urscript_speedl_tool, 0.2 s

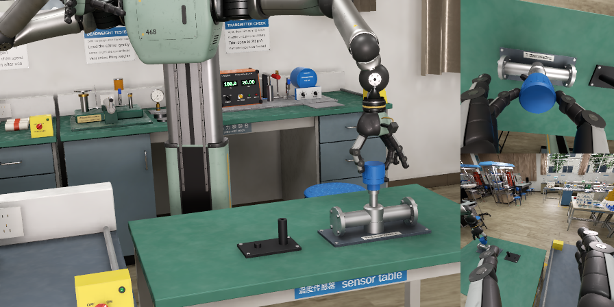R -367 10 1823, 50 29 -81, -84 -7 -54, 126, tips 0 -75 145, 23 74 147, 0 74 147, -23 74 147. L 359 445 1699, 0 100 0, -95 0 -30, 55, tips 0 38 145, 23 -81 144, 0 -35 147, -23 -80 144. Base. Camera 1437, -1 23 97, 100 5 0

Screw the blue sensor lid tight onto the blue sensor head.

speedl(in_tool([0.000, 0.000, -0.002, 0.00, 0.00, 0.00]), a=5) # right
rq_move(0) # right
set_thumb([0.000, 0.000, 0.000]) # right
set_index([0.000, 0.000, 0.000]) # right
set_middle([0.000, 0.000, 0.000]) # right
set_ring([0.000, 0.000, 0.000]) # right
speedl(in_tool([-0.002, 0.001, -0.003, -0.01, 0.00, -0.81]), a=5) # left
rq_move(143) # left
set_thumb([0.000, 0.000, 0.000]) # left
set_index([0.000, 0.000, 0.000]) # left
set_middle([0.000, -0.005, 0.001]) # left
set_ring([0.000, 0.000, 0.000]) # left
set_base([0.000, 0.000, 0.00])
